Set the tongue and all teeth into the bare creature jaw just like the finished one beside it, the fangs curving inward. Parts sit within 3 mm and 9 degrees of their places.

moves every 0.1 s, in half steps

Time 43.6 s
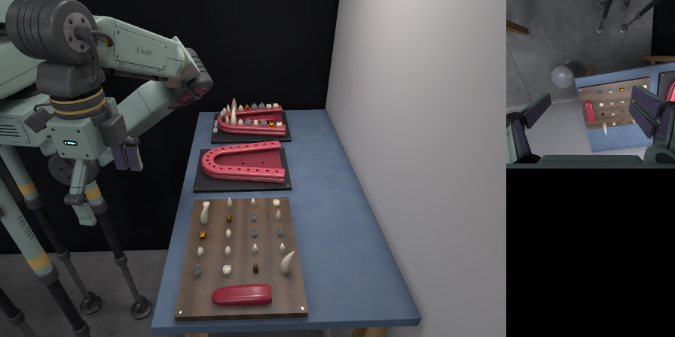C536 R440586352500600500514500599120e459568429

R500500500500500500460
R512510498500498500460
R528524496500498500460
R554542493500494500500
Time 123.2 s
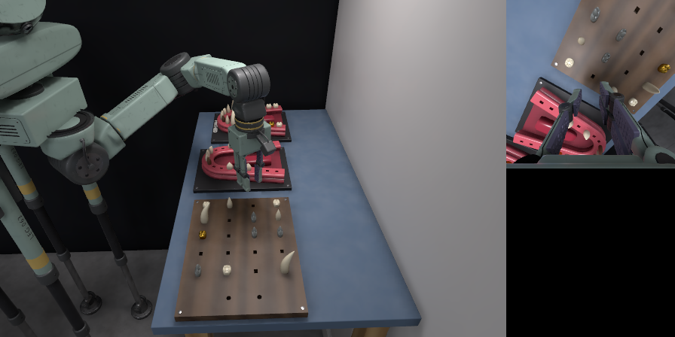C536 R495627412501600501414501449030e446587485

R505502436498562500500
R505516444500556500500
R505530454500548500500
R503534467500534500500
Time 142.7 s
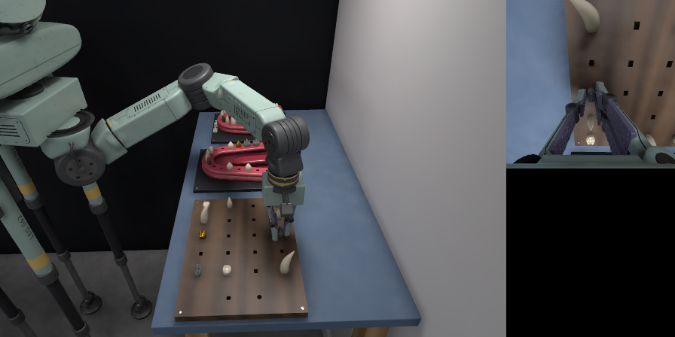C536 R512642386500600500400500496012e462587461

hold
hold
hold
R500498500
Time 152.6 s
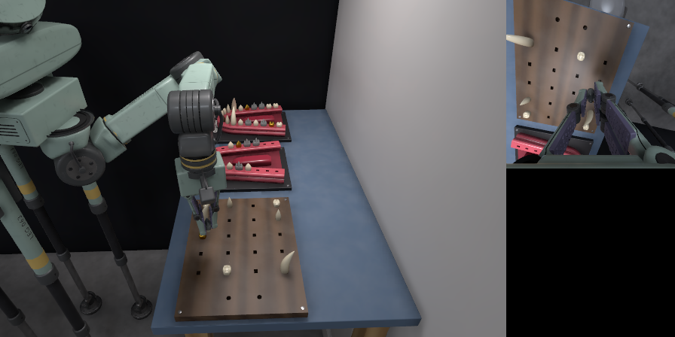C536 R474621376500600499406500467012e458579460

R548494623500438500500
R548500623502436500500
R548502625502436500500e443506577
R548500625502436500500
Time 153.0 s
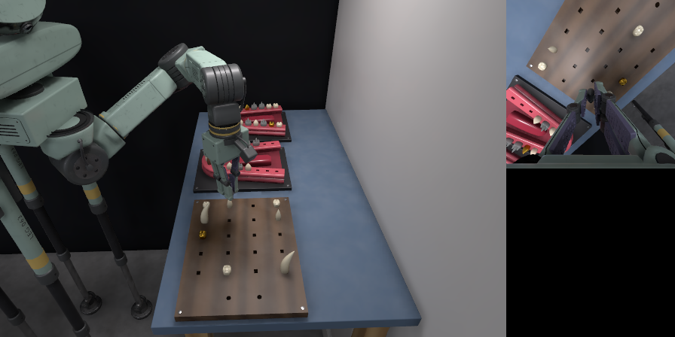C536 R484621401500600500430500429012e446579479

R549500627500434500500
R548500623500436500500
R548502621502438500500
R542510606502446500500
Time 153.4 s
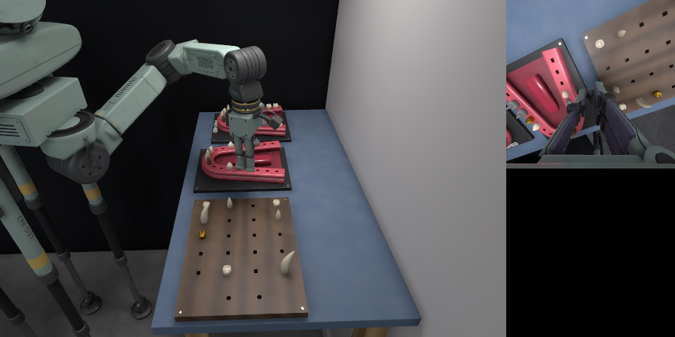C536 R494621426500600500468500405012e435580490

R537518590502452500500
R526518564502466500500
R516514539502478500500
R508508521
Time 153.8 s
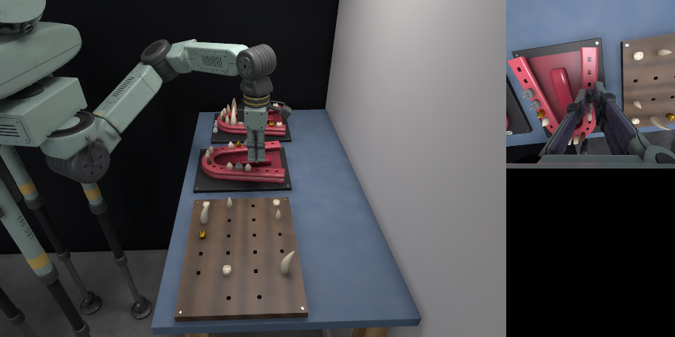C536 R499625439500600500490500401012e430581494

R503502505500498500500
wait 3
R500500500
hold
hold
R500514500
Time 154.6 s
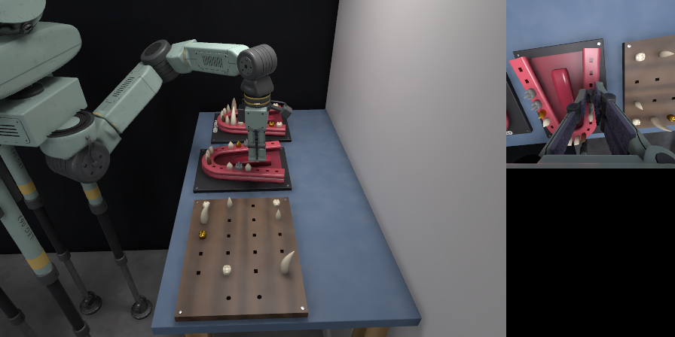C536 R499625439500600500490500401012e430581494

R500528498500502498500
R500532498
R500528500
R500522500
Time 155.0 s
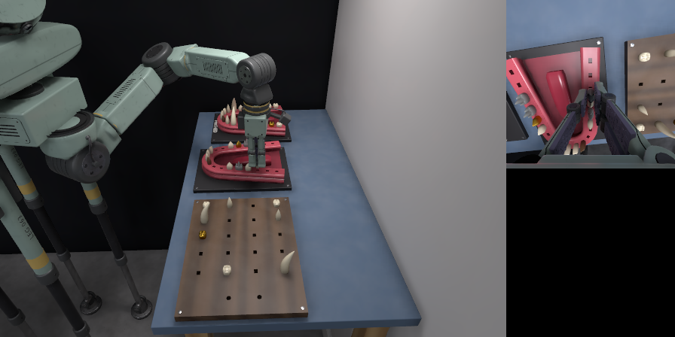C536 R499630439501600500489500401012e430583496

R500518500
R500510500
hold
hold
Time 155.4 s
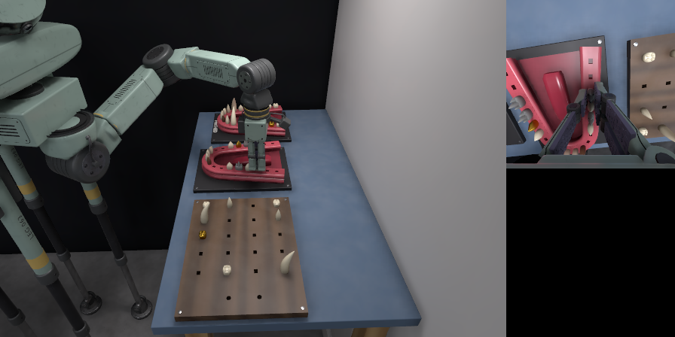C536 R499633439501600500489500401012e430584496

R500506500
R500512500
R500512500
R500508500500500500518
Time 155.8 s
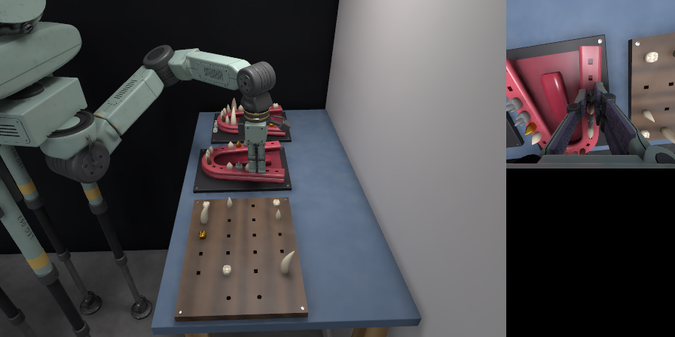C536 R499635439501600500489500401012e430585496

hold
hold
hold
hold
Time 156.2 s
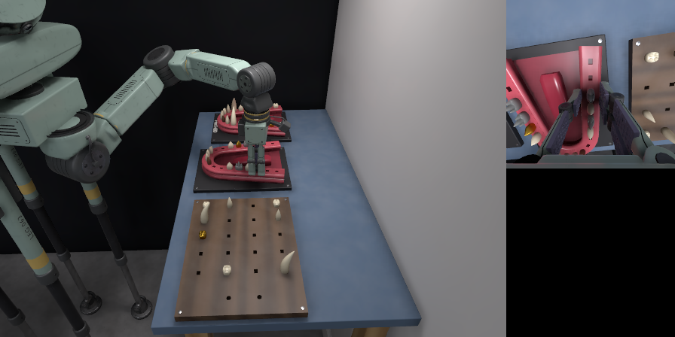C536 R499635439501600500489500401030e430585497

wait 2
R500492500
R500482500
R500466500
R500458500
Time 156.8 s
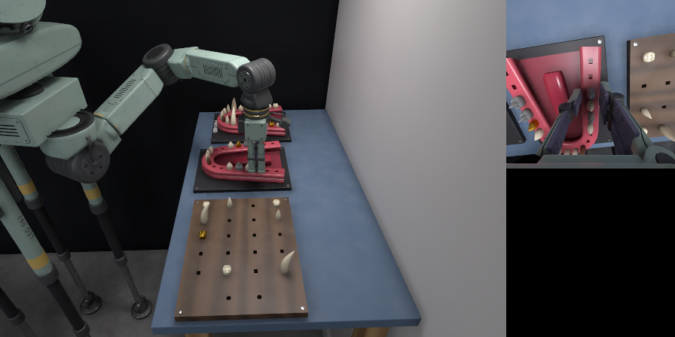C536 R499631439501600500489500401030e430584496

R500462500
R500474498
R496488493500510502500
R490496484500522500500
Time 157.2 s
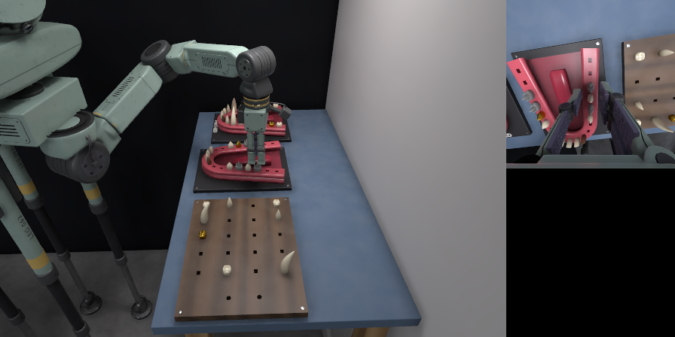C536 R498625438501600500486500401030e430581495

R484500473500538500500
R478500464500550500500
R475500458500558500500
R473502457500562500500
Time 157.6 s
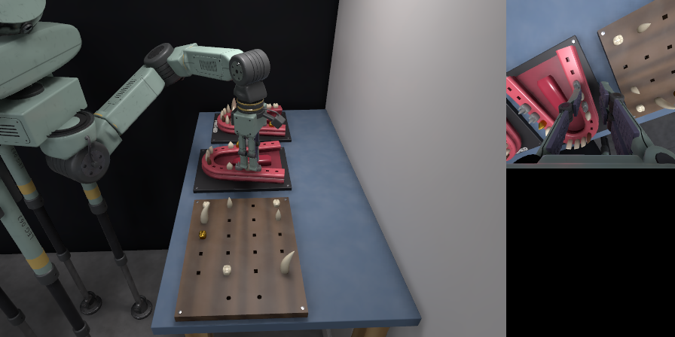C536 R494625431501600500455500411030e432583494

R472502455500562502500
R472500453500564502500
R470500455500564500500
R470500455500564500500
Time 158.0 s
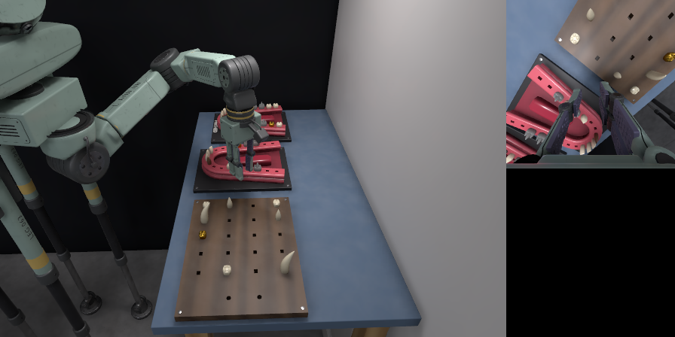C536 R488626422501600500420500440030e436587493

R472500455500562500500
R474502454500562502500
R476518462500556502500e524516487
R479532468500546500500e509500492
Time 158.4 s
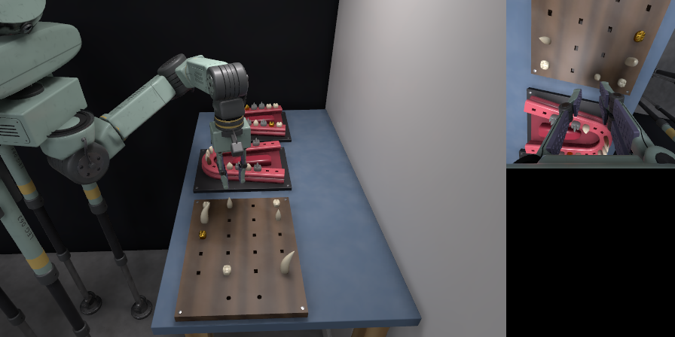C536 R483627413500600500402500479030e442590490

R484536475500534500500e502496498
R491526486500520500500
R496516493498510500500
hold
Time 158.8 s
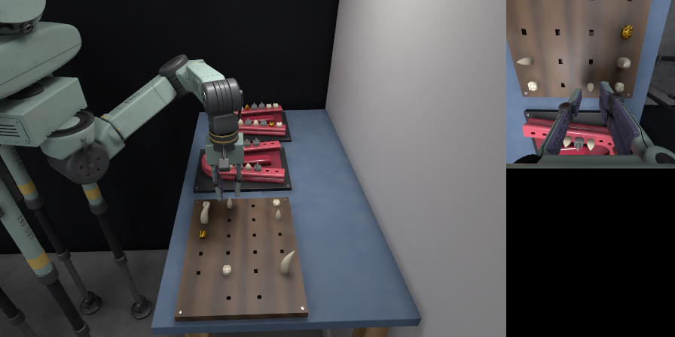C536 R481633409500600500400500496030e442590489

hold
hold
hold
R500518500
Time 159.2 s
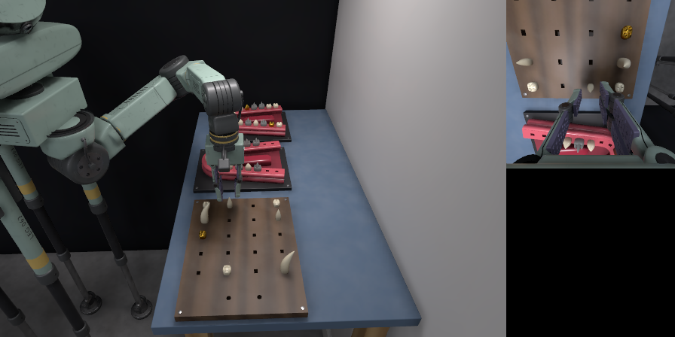C536 R481633409500600500400500496030e442590489

R500536500
R500542502
R500536502
R500524500
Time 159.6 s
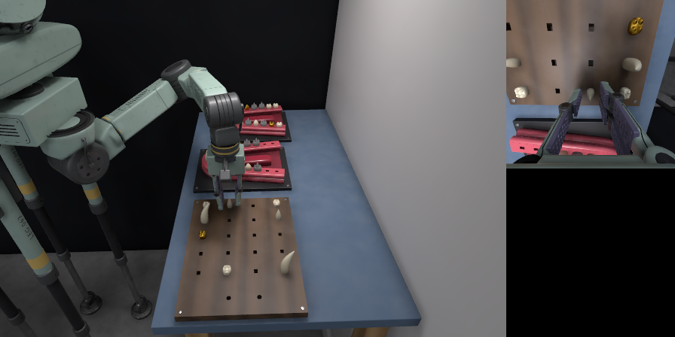C536 R481641410500600500400500496030e443594490

R500514500500500500470
R500506500
hold
hold
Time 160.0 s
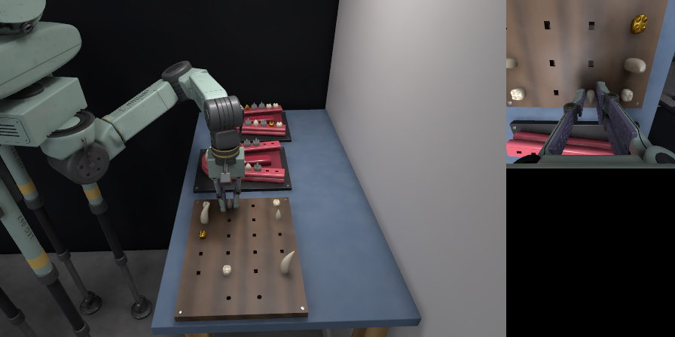C536 R481642410500600500400500496015e443595491

hold
hold
hold
hold
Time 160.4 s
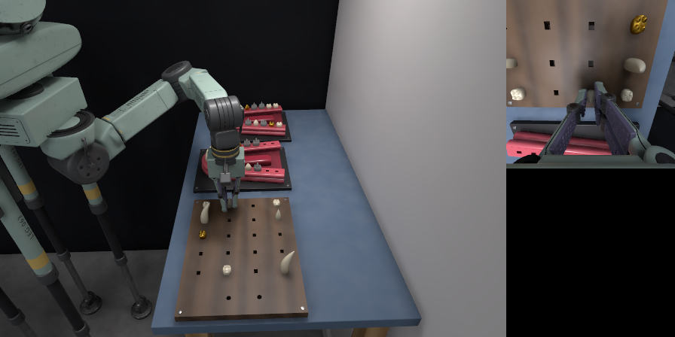C536 R481642410500600500400500496012e443595491

hold
R500490500
R500474500
R500454500
R500442502500502500500
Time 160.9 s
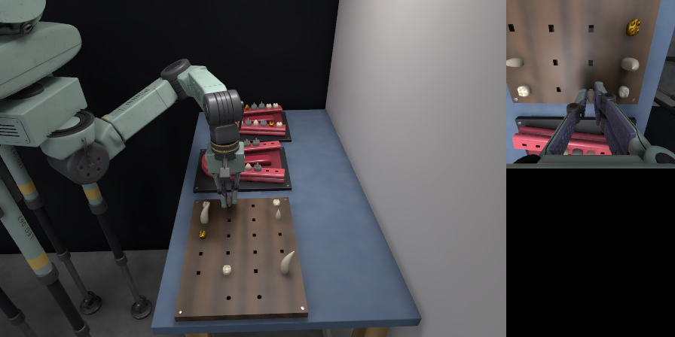C536 R481637410500600500400500496012e442592490

R496434519500510500500
R489436543500522500500
R481446575500538500500e445492540
R476464601502550502500e421492553
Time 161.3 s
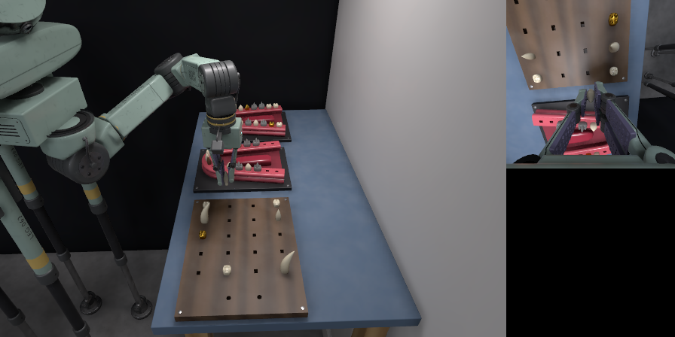C536 R479624418501600499401501511012e436589494

R472482618502558502500e400494560
R468494623502562502500e387494556
R469500625500562500500e380494550
R468502623500562500500e377490538
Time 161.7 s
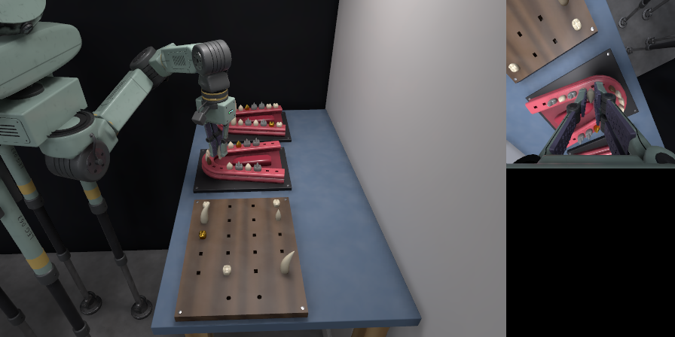C536 R473622443500600499414501551012e414588506

R471508608502556502500e401500527
R476512593502548502500e418502517
R485514566502534500500e443504510
R491512543502522500500e460496504
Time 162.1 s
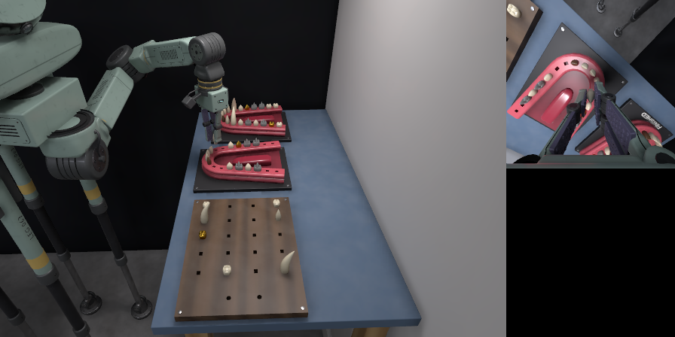C536 R468624462500600499436501577012e396589510

R494506522502512500500e480494500
hold
hold
hold
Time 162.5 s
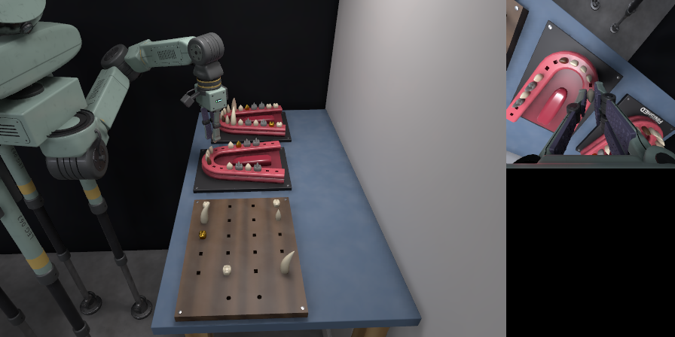C536 R467625465500600500440500580012e393588510

hold
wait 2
R502514500
R502528502498502500500
R500534502
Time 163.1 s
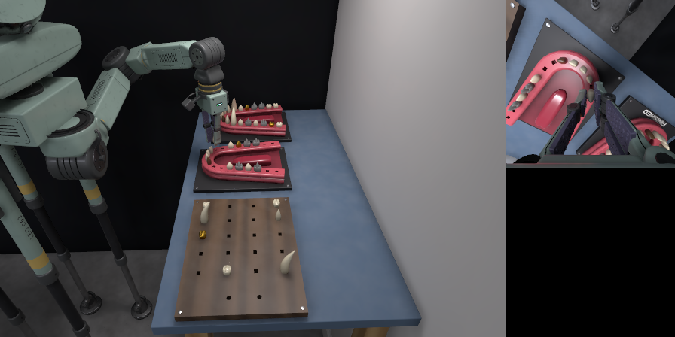C536 R467628465500600499441500580012e393590511

R500528500
R500522500
R500518500
hold
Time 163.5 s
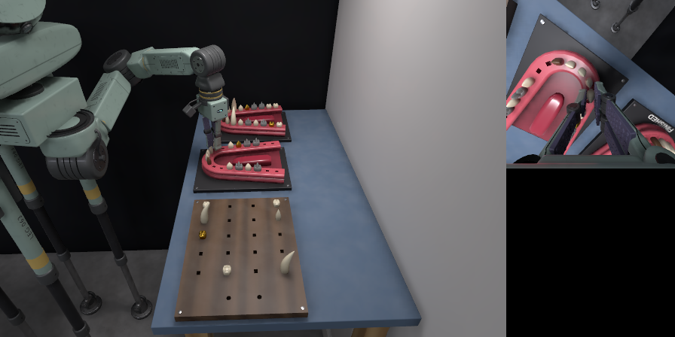C536 R467633465500600499441500580012e393593512

R500504500
hold
hold
R500506500
R500512500
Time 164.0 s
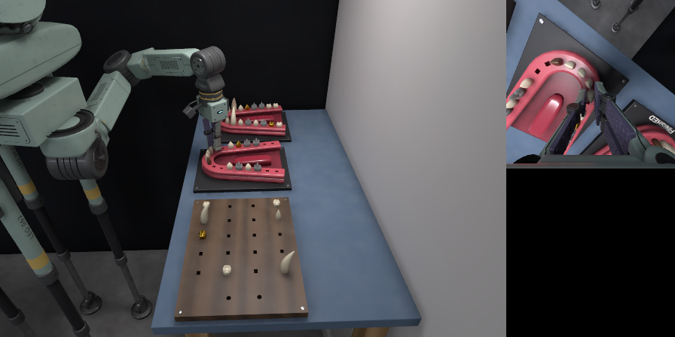C536 R467634465500600499441501580012e393593512

R500512500
R500508500500500502518
hold
hold
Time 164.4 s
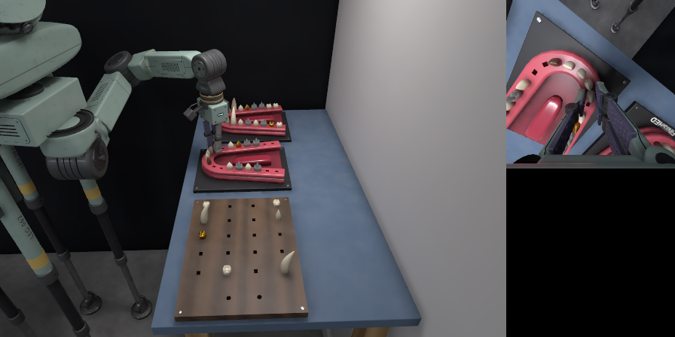C536 R467635465499600500441500580019e393594512

hold
hold
hold
R500498500
R500490500
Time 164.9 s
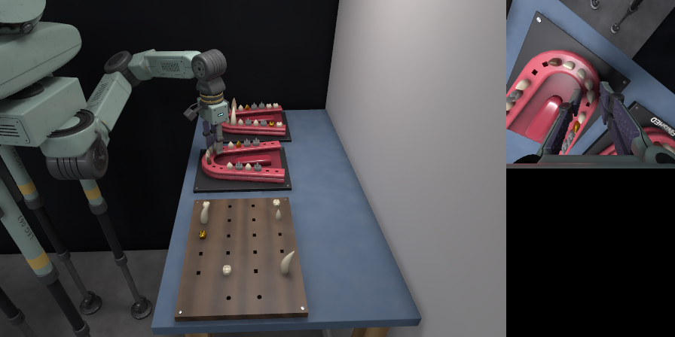C536 R467635465499600500441500580030e393594512

R500480500
R500464500
R500454500
R500456500
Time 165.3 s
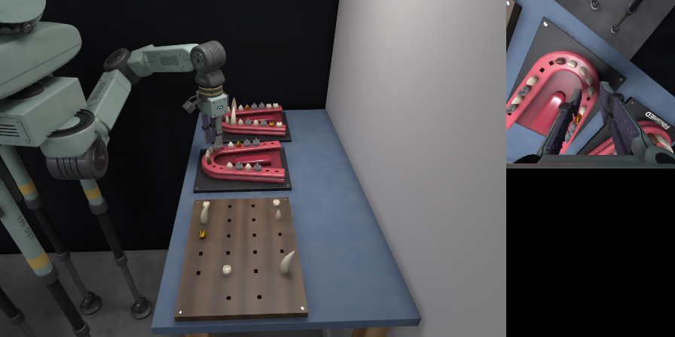C536 R467628465499600499441500580030e394591511

R502470498
R511486483500494500500e512478491
R523494465500484500500
R541500440500474500500
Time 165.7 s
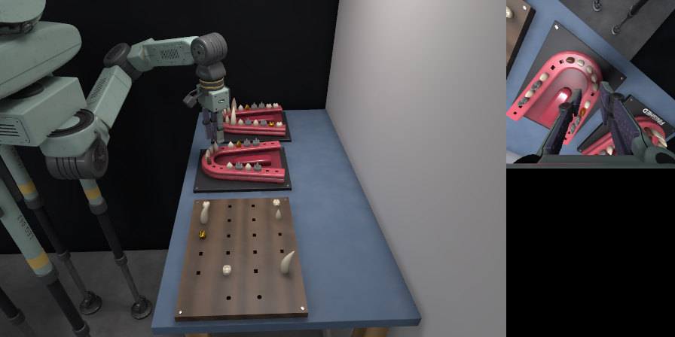C536 R469624461499600500437500577030e397586509

R554500417500466500500e584476472
R564500405500460500500e603482464
R567500398500458498500e603476454
R568500396500458498500e607486447
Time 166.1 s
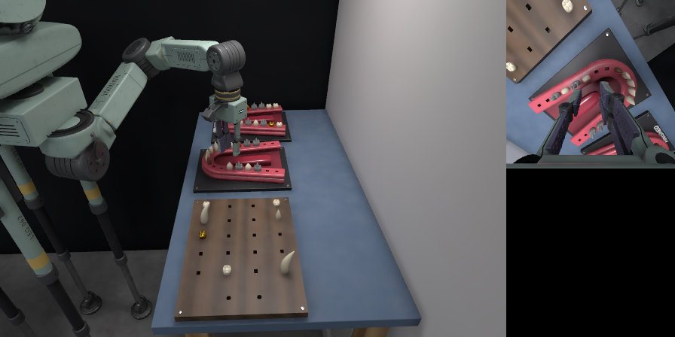C536 R482624443499600500418499558030e416581502

R567500398500458498500e604492441
R569500398500456498500e607508437
R568502396500456498500e602506430
R567512398500458498500e590500422
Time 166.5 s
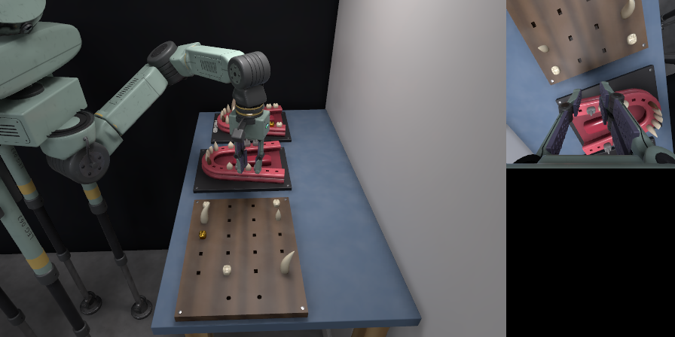C536 R496624421499600500405499530030e438581488

R567522400500458498500e584510421
R561532410500462498500e579528428
R551536422500468498500e565528438
R536530448500476498500e538514457
